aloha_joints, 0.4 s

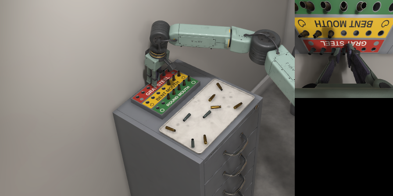R joints 35 96 -86 69 -93 85 -146, 910 0 832, 22 1 -98, 0 100 1, 19. Torso joints 577. Base. Camera -59 950 1998, 54 -50 -68, -74 -66 -10
[0.606, 1.675, -1.508, 1.199, -1.616, 1.480, -2.542, 0.16, 0.577, 0.000, 0.000, 0.000]

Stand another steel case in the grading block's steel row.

[0.685, 1.699, -1.461, 1.433, -1.607, 1.530, -2.387, 0.16, 0.578, 0.000, 0.000, 0.000]
